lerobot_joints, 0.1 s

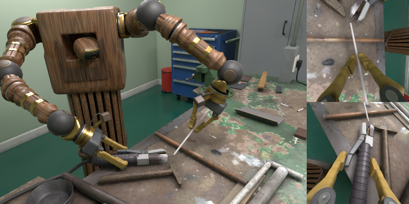R joints 72 0 80 52 127 38 -66, 521 162 872, -3 75 -66, 100 4 0, 57. L joints 104 5 -48 73 65 -81 79, 467 408 926, -13 -43 -89, -55 -72 43, 4. Torso joints 456. Camera 1095 242 1304, -91 5 -40, 7 100 -5
{"right_j1.pos": 71.9, "right_j2.pos": -0.4, "right_j3.pos": 79.8, "right_j4.pos": 51.5, "right_j5.pos": 127.5, "right_j6.pos": 38.2, "right_j7.pos": -66.4, "right_grip.pos": 57, "left_j1.pos": 103.6, "left_j2.pos": 4.6, "left_j3.pos": -47.5, "left_j4.pos": 73.3, "left_j5.pos": 65.2, "left_j6.pos": -80.9, "left_j7.pos": 79.3, "left_grip.pos": 4, "t1.pos": 456.4}

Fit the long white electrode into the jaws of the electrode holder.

{"right_j1.pos": 72.0, "right_j2.pos": -0.6, "right_j3.pos": 79.7, "right_j4.pos": 51.2, "right_j5.pos": 127.5, "right_j6.pos": 38.7, "right_j7.pos": -66.4, "right_grip.pos": 49, "left_j1.pos": 104.0, "left_j2.pos": 3.5, "left_j3.pos": -47.0, "left_j4.pos": 74.3, "left_j5.pos": 65.5, "left_j6.pos": -80.4, "left_j7.pos": 79.6, "left_grip.pos": 0, "t1.pos": 456.4}
